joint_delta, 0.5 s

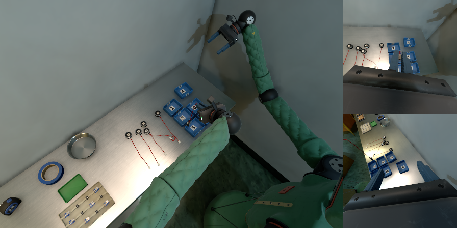R joints 70 28 -16 79 -90 103 -35, 911 -264 326, 18 79 -59, 98 -22 1, 90. L joints 130 42 -105 131 -115 69 85, 677 56 300, 80 -17 -58, -22 -98 0, 9. Torso joints 461. Camera 414 497 1041, 36 -36 -86, -62 -78 6

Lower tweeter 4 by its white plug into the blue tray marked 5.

R501500500500500500500500 L499465513503503518533491 T499
